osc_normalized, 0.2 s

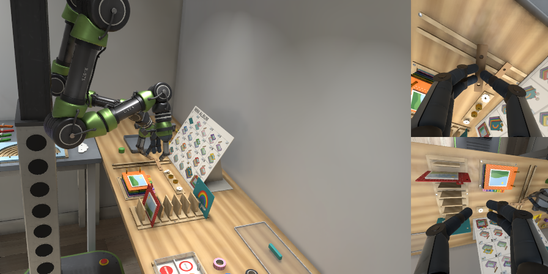R 301 -174 1036, 1 25 -97, -15 96 24, 25, tips 0 -22 146, 12 20 147, -12 20 147. L 347 157 874, -1 -2 -100, 91 42 -2, 2, tips 0 10 144, 12 -10 146, -12 -10 146. Base. Camera -90 -1306 1629, 42 82 -39, 91 -40 12

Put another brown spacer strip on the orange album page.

[0.000, 0.000, 0.000, 0.000, 0.000, 0.000, 0.60, 0.000, 0.000, 0.000, 0.000, 0.000, 0.000, 0.000, 0.000, 0.000, -0.032, -0.070, 0.022, -0.028, 0.014, 0.213, 1.00, 0.000, 0.000, 0.000, 0.000, 0.000, 0.000, 0.000, 0.000, 0.000, 0.000, 0.000, 0.000]
